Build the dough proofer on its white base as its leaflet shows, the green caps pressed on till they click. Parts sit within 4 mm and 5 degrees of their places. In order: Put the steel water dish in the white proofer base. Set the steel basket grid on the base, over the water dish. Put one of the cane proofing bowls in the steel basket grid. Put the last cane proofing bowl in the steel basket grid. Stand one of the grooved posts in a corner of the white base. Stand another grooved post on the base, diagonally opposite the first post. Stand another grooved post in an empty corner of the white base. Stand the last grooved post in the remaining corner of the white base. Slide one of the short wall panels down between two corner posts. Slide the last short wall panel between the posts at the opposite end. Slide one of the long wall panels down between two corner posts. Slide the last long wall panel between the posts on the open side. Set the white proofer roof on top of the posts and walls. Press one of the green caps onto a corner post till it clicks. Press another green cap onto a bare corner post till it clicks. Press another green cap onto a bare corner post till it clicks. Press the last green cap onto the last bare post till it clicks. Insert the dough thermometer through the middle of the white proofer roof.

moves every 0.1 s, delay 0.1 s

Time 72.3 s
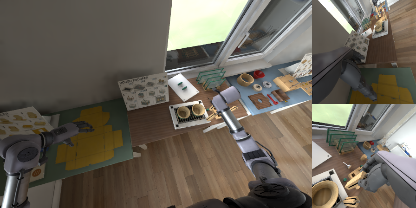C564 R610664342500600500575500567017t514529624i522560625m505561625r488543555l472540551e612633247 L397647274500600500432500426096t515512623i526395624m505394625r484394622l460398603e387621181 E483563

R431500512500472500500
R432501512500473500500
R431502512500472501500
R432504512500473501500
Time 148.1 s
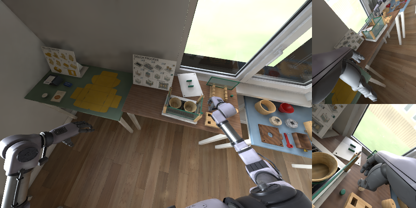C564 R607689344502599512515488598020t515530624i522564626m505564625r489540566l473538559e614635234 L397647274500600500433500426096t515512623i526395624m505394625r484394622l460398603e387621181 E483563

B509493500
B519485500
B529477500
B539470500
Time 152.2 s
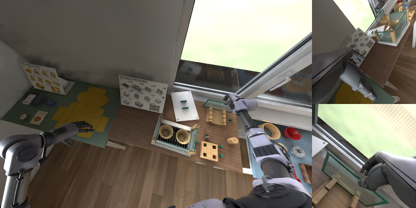C564 R644693354502599510514490599020t515530624i522564626m505564625r489540566l473538559e620625250 L397647274500600500433500426096t515512623i526395624m505394625r484394622l460398603e387621181 E483563

R499507500t500502500i500498500m500498500
R499515500t500505500i499494500m500495500
R499519499t500505500m500495500
R500517499t500505500i499494500m500495500
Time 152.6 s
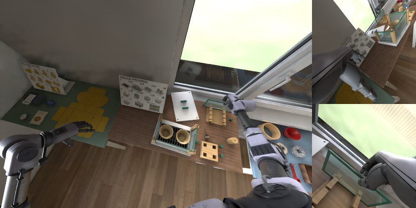C564 R644697354501599510514490599013t515533624i522561626m505561625r489540566l473538559e618626251 L397647274500600500433500426096t515512623i526395624m505394625r484394622l460398603e387621181 E483563

R500513500t500505500i499494500m500495500
R500509500t500504500i499494500m500495500
Rt500505500i499494500m500494500
Rt500501499i500497499m500499499
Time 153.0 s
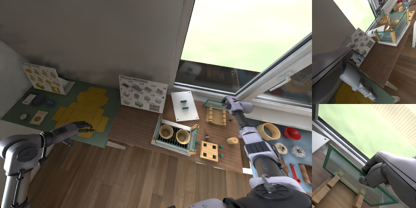C563 R644702354501599510514490599003t515537625i521555626m505555626r489540566l473538559e614628253 L397647274500600500433500426096t515512623i526395624m505394625r484394622l460398603e387621181 E483563

Rt502518493i499489495m500493496r500500499l500500499
Rt504533482i498481490m500486491r500500497l500500497
R500498500t507544473i498476486m500481488
R500482501t507541474m500482488r500500497
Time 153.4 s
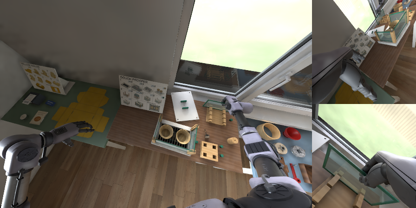C564 R644702354502599510514490599000t515540623i521553626m505552624r489540564l473538557e614628253 L397647274500600500433500426096t515512623i526395624m505394625r484394622l460398603e387621181 E483563

R499466500i498475487m500481488r500500497l500500498
R487457493l500500498
R470458486r500500497l500500498
R454464479t506540475l500501498
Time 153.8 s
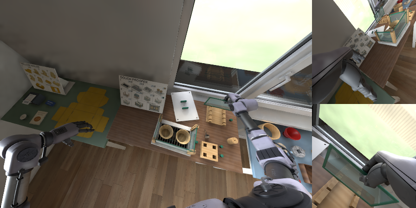C563 R641688352502599510514490599000t515541623i521554626m505552624r489540561l473538555e622624247 L397647274500600500433500426096t515512623i526395624m505394625r484394622l460398603e387621181 E483563

R446470476500501501500r500501497l500501498
R442473473
R446477475i498474486r500501498l500501498
R462492483
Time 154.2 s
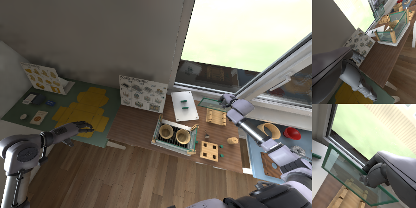C564 R619676342502599511515489598000t515541623i521554626m505552624r488541557l473539552e633614235 L397647274500600500433500426096t515512623i526395624m505394625r484394622l460398603e387621181 E483563

R478506491
R490509496r500502499l500501499
hold
hold
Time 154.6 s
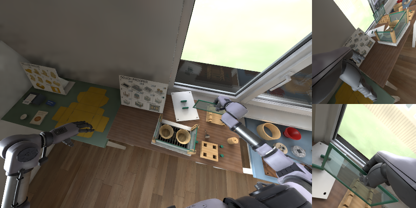C564 R610677338502599510515489598000t515541623i521554626m505552624r488542556l472540551e631617231 L397647274500600500433500426096t515512623i526395624m505394625r484394622l460398603e387621181 E483563

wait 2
Rt507539476m500480487
R501500500
hold
R501500500
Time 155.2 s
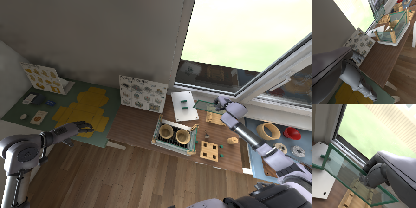C564 R610677338502599510515490598000t515541623i521554626m505552624r488543556l472540550e631617231 L397647274500600500433500426096t515512623i526395624m505394625r484394622l460398603e387621181 E483563

hold
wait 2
B500505500
B502517500
B504532500
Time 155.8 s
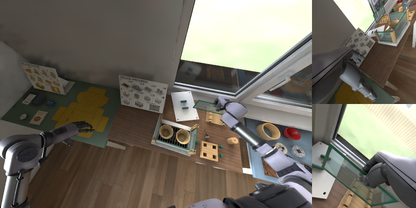C563 R611677338502599510515490598000t515541623i521554626m505552624r488543556l472540550e632617232 L397648274500600500433500426096t515512623i526395624m505394625r484394622l460398603e387621181 E483563

B505542500
B504542500
B503531500
hold
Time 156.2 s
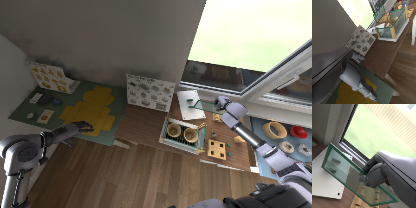C564 R610677338501599510515490598000t515541623i521554626m505552624r488543556l472540550e633617232 L397647274500600500432500426096t515512623i526395624m505394625r484394622l460398603e389621181 E483563

hold
R504498501
hold
hold
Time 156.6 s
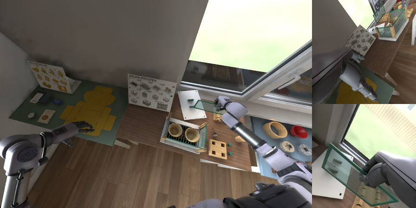C564 R611677338502599510515490598000t515541623i521554626m505552624r488543556l472540550e631617231 L397647274500600500433500426096t515512623i526395624m505394625r484394622l460398603e387621181 E483563

hold
hold
hold
R495486497
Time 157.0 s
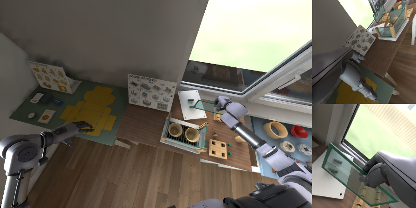C564 R611677338502599510515490598000t515541623i521554626m505552624r488543556l472540550e631617231 L397647274500600500433500426096t515512623i526395624m505394625r484394622l460398603e387621181 E483563

R486473494
R469469487
R452473479
R443475473500501500500
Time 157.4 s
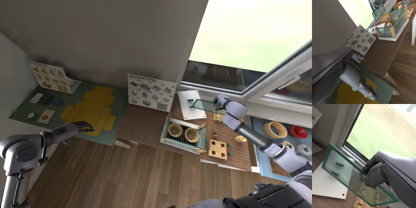C563 R602667334502599511515489598000t515541623i521554626m505552624r488543556l472540550e636609233 L397647274500600500433500426096t515512623i526395624m505394625r484394622l460398603e387621181 E483563

R443474474
R446475476
R448476477499500500500
R449477477t508538477i498473485
